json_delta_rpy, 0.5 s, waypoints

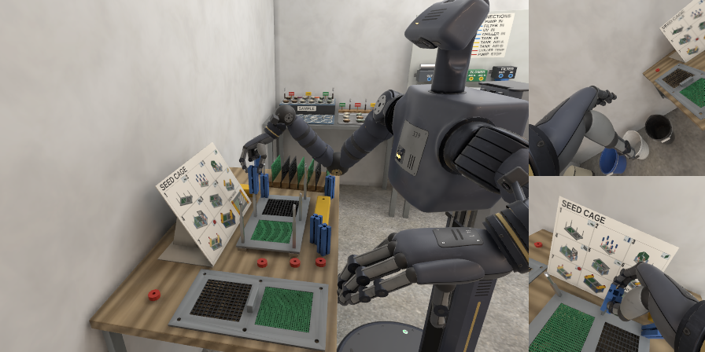R 523 -300 213, 9 33 -94, 96 -27 0, 24, tips 15 27 124, 24 66 125, 6 66 125, -10 43 56, -22 41 51. L 360 470 342, 29 -9 -95, -91 27 -30, 96, tips 15 12 123, 21 -106 124, 4 -106 125, -13 -107 122, -28 -104 102. Base. Camera 522 769 647, -3 -92 -40, -100 5 -3

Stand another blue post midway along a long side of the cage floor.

{"right": {"position": {"x": -0.3, "y": -0.5, "z": -43.2}, "grip": 0.10, "thumb": {"thumb_x": 2.0, "thumb_y": 21.7, "thumb_z": -6.6}, "index": {"index_x": -1.2, "index_y": -8.9, "index_z": -2.2}, "middle": {"middle_x": 0.0, "middle_y": -10.9, "middle_z": -3.8}, "ring": {"ring_x": -0.3, "ring_y": -0.6, "ring_z": 0.2}, "little": {"little_x": 0.7, "little_y": -0.8, "little_z": 0.5}}, "left": {"position": {"x": -0.1, "y": 0.1, "z": 0.0}}}
